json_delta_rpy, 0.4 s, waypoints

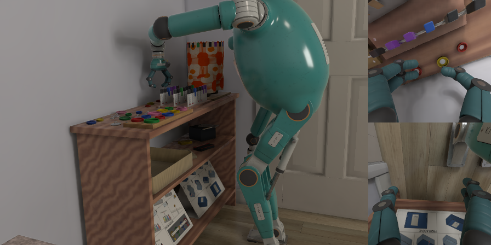R 107 -232 265, 0 1 -100, -3 100 1, 126, tips 0 -75 146, 12 74 147, -12 74 147. L 541 -7 804, 1 0 -100, 52 85 0, 40, tips 0 29 129, 12 -28 131, -12 -28 131. Base. Camera -175 1651 995, 33 -92 -20, -94 -33 -3

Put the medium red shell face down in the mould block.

{"right": {"position": {"x": 0.1, "y": -0.1, "z": -0.2}, "index": {"index_x": 0.0, "index_y": -0.1, "index_z": 0.0}, "middle": {"middle_x": 0.0, "middle_y": -0.1, "middle_z": 0.0}}, "left": {"position": {"x": 29.7, "y": -64.2, "z": -39.4}, "rotation": {"roll": -0.6, "pitch": -0.9, "yaw": 2.3}, "thumb": {"thumb_x": 0.0, "thumb_y": -0.1, "thumb_z": 0.0}, "index": {"index_x": 0.0, "index_y": 0.5, "index_z": -0.1}, "middle": {"middle_x": 0.0, "middle_y": -0.1, "middle_z": -0.1}}, "base": {"forward": -0.1, "left": 0.2, "turn_left": 0.0}}
